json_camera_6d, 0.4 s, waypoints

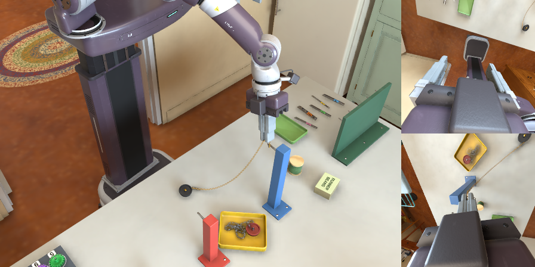R 170 5 1079, 9 88 47, -70 -28 66, 3. L 132 -377 1231, 1 71 71, -69 52 -50, 94. Camera 1034, -1 -71 -71
{"right": {"position": [0.170, 0.005, 1.079], "rotation": [-0.707, 0.386, -0.592, -0.701, -0.279, 0.656], "gripper": 0.003}, "left": {"position": [0.132, -0.377, 1.231], "rotation": [0.722, 0.483, -0.495, -0.692, 0.517, -0.504], "gripper": 0.094}}

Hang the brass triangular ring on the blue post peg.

{"right": {"position": [0.172, 0.009, 1.077], "rotation": [-0.712, 0.383, -0.589, -0.697, -0.284, 0.658], "gripper": 0.000}, "left": {"position": [0.132, -0.377, 1.231], "rotation": [0.722, 0.483, -0.496, -0.692, 0.517, -0.503], "gripper": 0.094}}
